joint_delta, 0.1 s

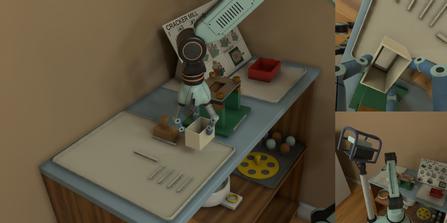R joints -15 29 93 -3 50 39, 501 133 97, 0 -1 -100, 93 -38 0, 57, tips 0 -43 147, 28 18 145, -29 18 146. Torso joints 279. Base. Camera 300 1037 713, 26 -82 -52, -97 -25 -9

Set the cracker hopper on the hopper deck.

R500494496500512500485t500515497i498489498m501490498 B500500500
